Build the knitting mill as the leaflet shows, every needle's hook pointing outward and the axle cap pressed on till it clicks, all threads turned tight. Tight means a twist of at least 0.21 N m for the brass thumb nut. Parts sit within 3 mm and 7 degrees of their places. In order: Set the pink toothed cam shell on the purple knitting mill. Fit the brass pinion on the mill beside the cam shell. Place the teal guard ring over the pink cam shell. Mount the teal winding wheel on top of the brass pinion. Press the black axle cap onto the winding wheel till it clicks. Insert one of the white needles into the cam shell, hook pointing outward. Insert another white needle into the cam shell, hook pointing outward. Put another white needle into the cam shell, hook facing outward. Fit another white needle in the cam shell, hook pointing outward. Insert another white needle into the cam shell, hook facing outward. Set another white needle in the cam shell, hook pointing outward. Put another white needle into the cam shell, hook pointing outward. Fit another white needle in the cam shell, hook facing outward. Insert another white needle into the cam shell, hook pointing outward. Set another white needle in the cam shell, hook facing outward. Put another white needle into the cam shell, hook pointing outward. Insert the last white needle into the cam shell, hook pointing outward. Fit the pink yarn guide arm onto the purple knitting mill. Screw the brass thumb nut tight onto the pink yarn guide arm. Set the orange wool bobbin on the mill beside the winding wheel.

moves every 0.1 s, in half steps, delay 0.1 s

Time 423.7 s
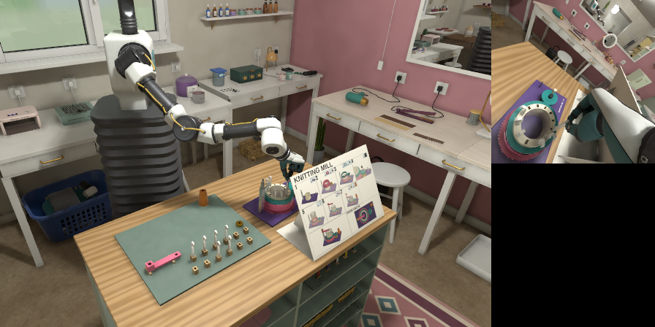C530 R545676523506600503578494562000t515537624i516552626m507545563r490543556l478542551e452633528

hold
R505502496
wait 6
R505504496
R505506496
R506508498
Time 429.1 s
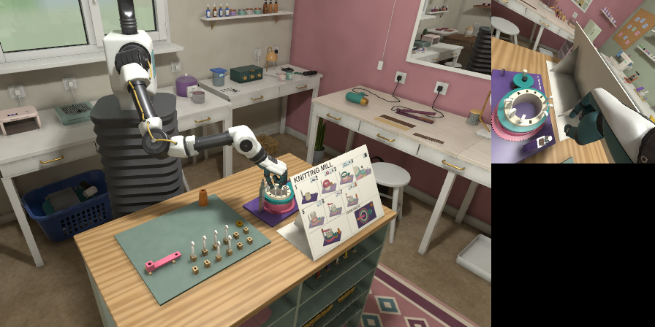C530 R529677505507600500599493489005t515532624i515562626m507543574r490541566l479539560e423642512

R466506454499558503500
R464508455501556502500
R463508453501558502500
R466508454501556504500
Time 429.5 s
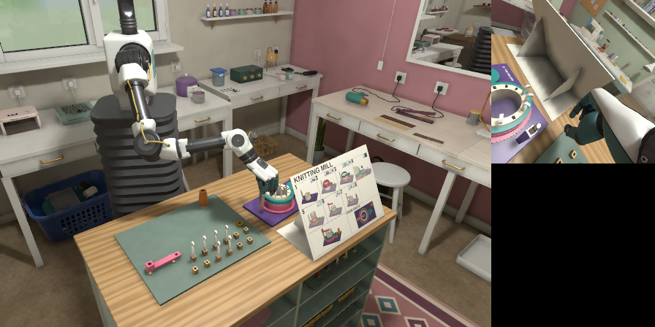C530 R521678495505600498586494449005t515532624i515562626m507543574r490541566l479539560e418643511

R466510454501558504500
R465510453501558502500
R465510453501558502500
R465510453501556504500
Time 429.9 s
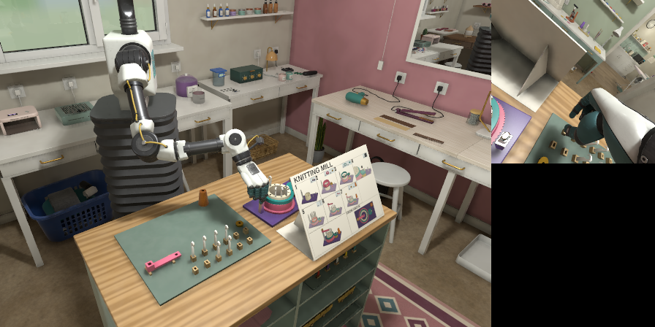C530 R512679485503600497557496418005t515532624i515562626m507543574r490541566l479539560e418643511

R464510455501556504500
R464510455501556502500
R466510454503556501500
R465510453503556501500
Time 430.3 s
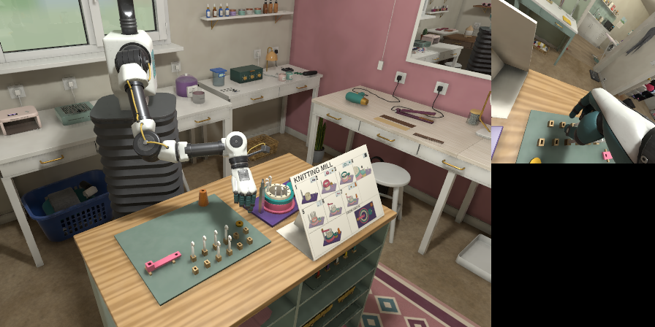C530 R505680477501600497523497403005t515532624i515562626m507543574r490541566l479539560e419643511

R465512453501556502500
R466514454501556502500
R464514455503558501500
R466514454503556501500
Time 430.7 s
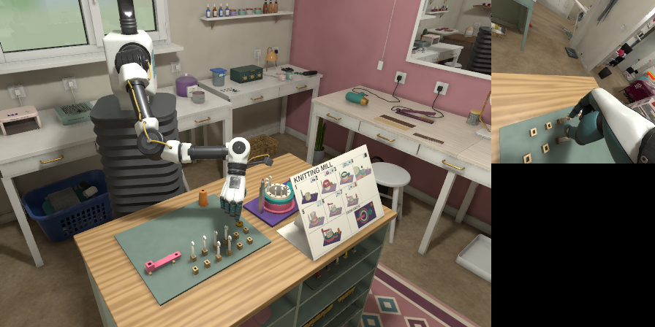C530 R496682467500600498480499402005t515532624i515562626m507543574r490541566l479539560e424641511

R467514452501556502500
R468516454500554500500
R469518458502550499500
R472520461502546499500
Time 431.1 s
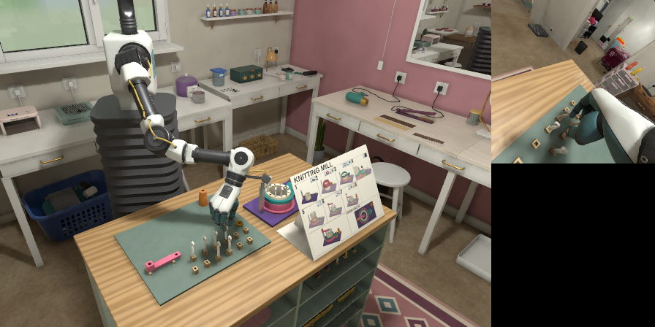C530 R487685458500600500442500419005t515532624i515562626m507543574r490541566l479539560e430638512

R481528468500536500500
R493538479498522501500
R501540489
R504534492500502500500
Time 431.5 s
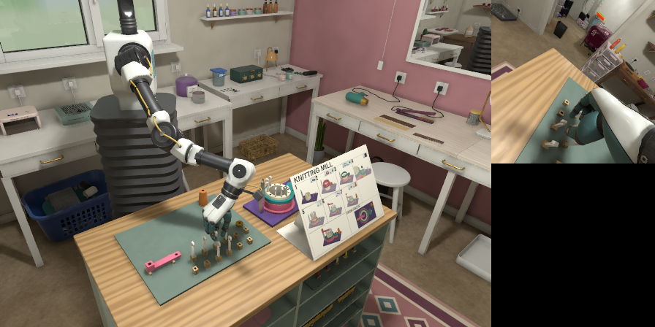C530 R482692452500600501422501437005t515532624i515562626m507543574r490541566l479539560e438635515

R506524494
R507514496
hold
hold
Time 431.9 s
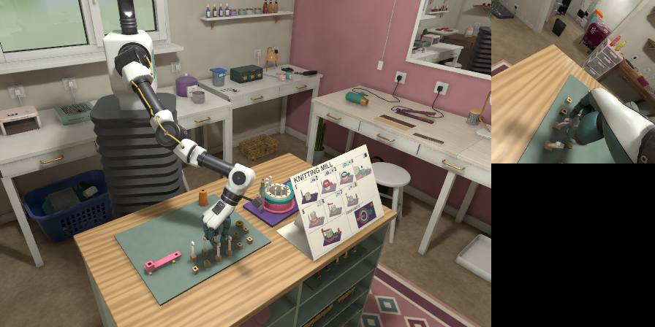C530 R482695452501600501422501438005t515532624i515562626m507543574r490541566l479539560e439635516

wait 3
Rt500505500i501495500
hold
Rt500505500i501494500
Rt500505500i501494500
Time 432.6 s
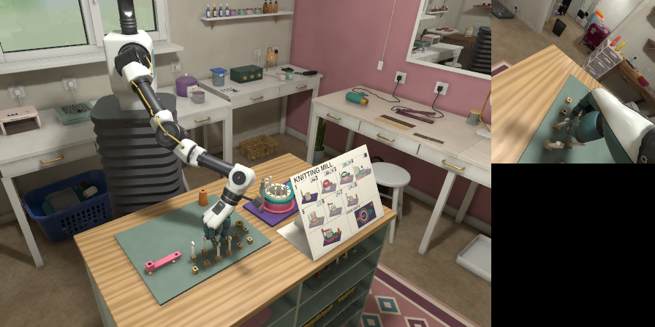C530 R482695452501600501422501438000t515536624i516557626m507543574r490541566l479539560e439635516

Rt500504500i501494500
Rt500501499i500497499
Rt500505498i500494497m500500499r500500499l500500499
R506506494t501510496i501492496m500500497r500500497l500500497
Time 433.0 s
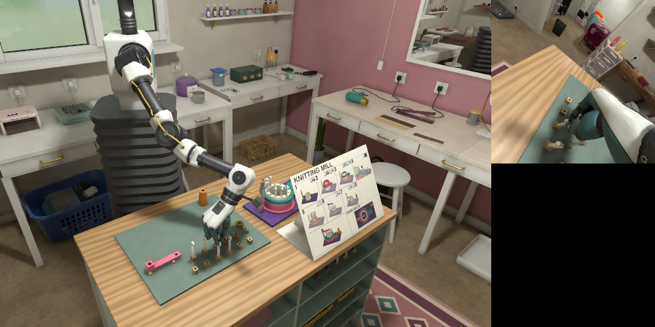C530 R482695452501600501422501438000t515536625i516552626m507543574r490541566l479539559e439635516

Rt501512496i501495497l501500497
Rt501510497i501496498m500500497r500500497
Ri501496498m500500497r500500497l501501497
Ri501496498m500500497
Rm500500497r500500497l500500498
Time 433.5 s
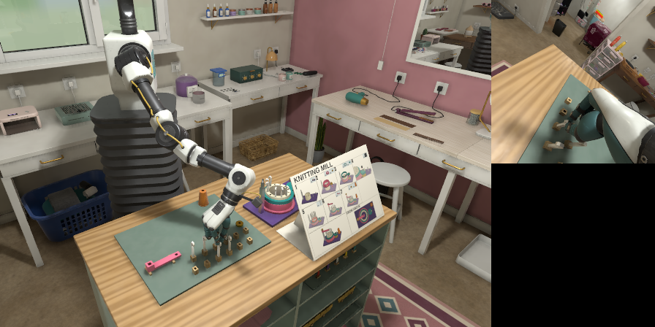C530 R482695452501600500422501438000t515536625i517551625m507543570r490541562l479539556e439635516

Ri500496498m500500497r500500497l500500498
hold
R508506493m500500497r499501498l500501498
hold
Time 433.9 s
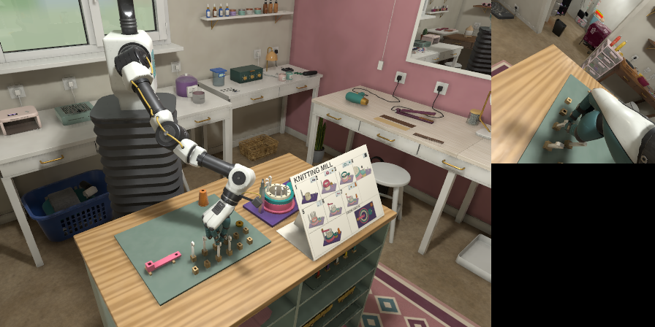C530 R482695452501600501422501438000t515536625i517551625m507543566r491540558l479540553e439635516

hold
Rt502511497m500501498r500501499l500501499
hold
R506502494
R506480494
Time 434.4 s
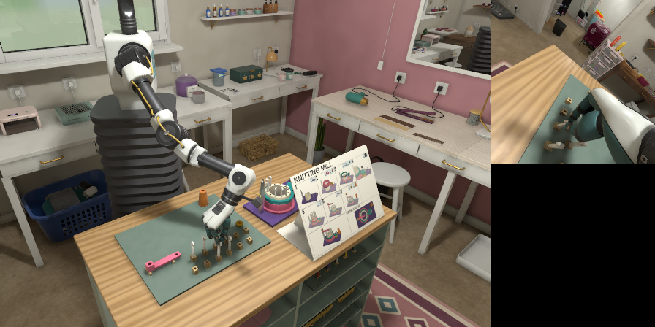C530 R482695452501600501422501438000t515536625i517551625m507544563r490542556l478541551e440634516

R509454495
R509426497
R515408499500496500500
R533408510501488502500
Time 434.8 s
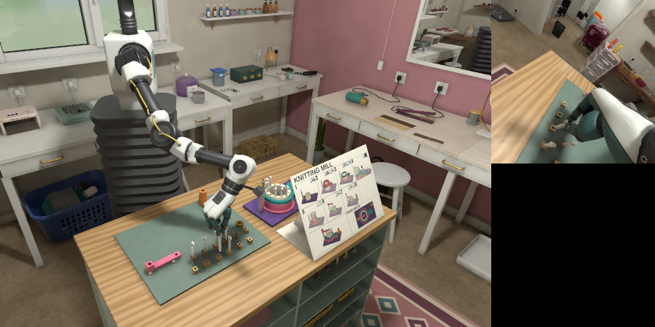C530 R482682452501600500422501437000t515536625i517551625m507544563r490542556l478542551e436633512

R554414524501478502500
R572432539501470502500
R583446548499466503500
R588460555498462501500
